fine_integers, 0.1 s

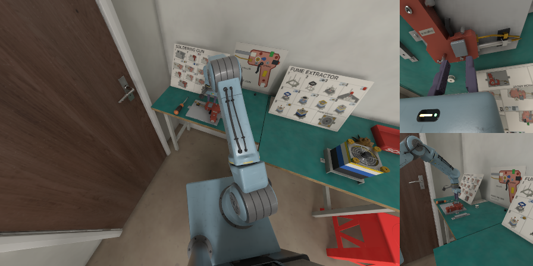R 687 8 89, -1 1 -100, 53 85 0, 32. Head -9 55. Camera 11 174 688, 57 -9 -82, -15 -99 0
68724,794,8880,-8656,-30048,-22,3196,-1489,9600

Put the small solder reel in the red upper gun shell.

70814,-2978,9871,-8649,-30029,-24,3798,-1496,9600
